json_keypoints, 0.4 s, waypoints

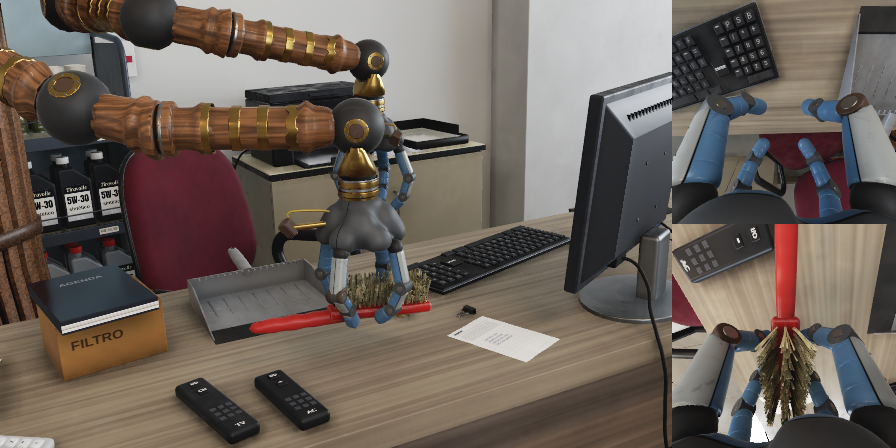R 901 -176 91, 0 0 -100, 21 98 0, 46, tips 0 -32 178, 35 2 178, 3 34 177, -31 -2 177. L 798 219 159, 0 0 -100, -3 -100 0, 73, tips 0 47 179, 47 0 179, 0 -46 179, -47 0 179. Camera 1227 -1136 523, -34 90 -28, 94 34 -5
{"right": {"points": [901.5, -176.5, 210.9, 894.3, -208.7, 90.8, 908.5, -143.8, 90.9], "thumb": [0.0, -32.2, 178.1], "index": [34.7, 2.5, 178.0], "middle": [3.3, 33.8, 177.0], "ring": [-30.8, -1.9, 177.0]}, "left": {"points": [798.5, 218.9, 279.0, 796.8, 172.6, 158.9, 800.0, 265.9, 159.2], "thumb": [0.0, 46.7, 179.1], "index": [46.8, 0.0, 179.0], "middle": [0.3, -46.3, 179.1], "ring": [-46.5, 0.0, 178.7]}}

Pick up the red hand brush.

{"right": {"points": [900.9, -176.4, 240.2, 895.5, -201.1, 120.1, 906.4, -151.3, 120.2], "thumb": [1.0, -15.8, 170.6], "index": [9.7, -13.5, 165.0], "middle": [-5.8, 13.0, 167.0], "ring": [-11.8, 10.1, 167.0]}, "left": {"points": [798.7, 219.0, 306.8, 797.0, 172.6, 186.7, 800.2, 266.2, 187.0], "thumb": [0.0, 46.5, 179.1], "index": [46.6, 0.0, 178.9], "middle": [0.3, -46.1, 179.1], "ring": [-46.7, 0.0, 178.7]}}
